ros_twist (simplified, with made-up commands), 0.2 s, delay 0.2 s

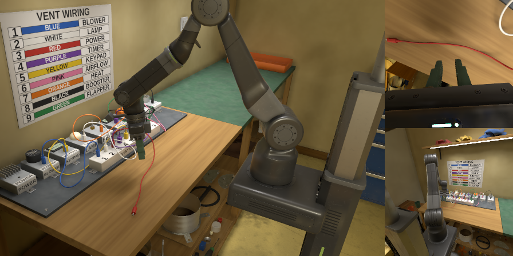R 483 150 106, -21 4 -98, 50 -85 -15, 23. Base. Camera -54 988 695, 35 -83 -43, -90 -42 7

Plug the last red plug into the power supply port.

twist: {linear: {x: -0.022, y: 0.060, z: -0.006}, angular: {x: -0.01, y: 0.39, z: -0.56}}
gripper: {position: 0.023}
cmd_vel: {linear: {x: 0.000, y: 0.000}, angular: {z: 0.00}}
